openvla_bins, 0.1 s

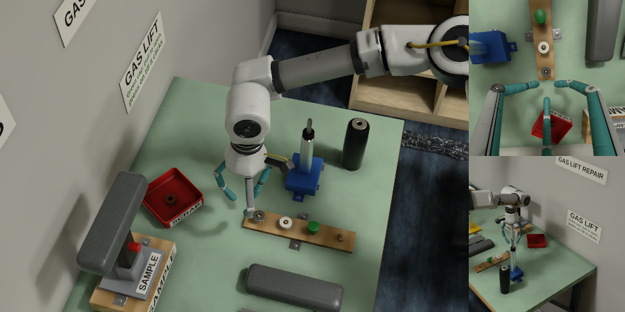R 22 94 1279, 0 58 82, -78 51 -36, 37, tips 0 -25 200, 21 12 200, -22 12 199. Camera 1160, -3 -59 -80

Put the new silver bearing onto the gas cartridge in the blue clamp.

130 131 131 128 128 128 54 128 128 128 128 128 128 128 128 128
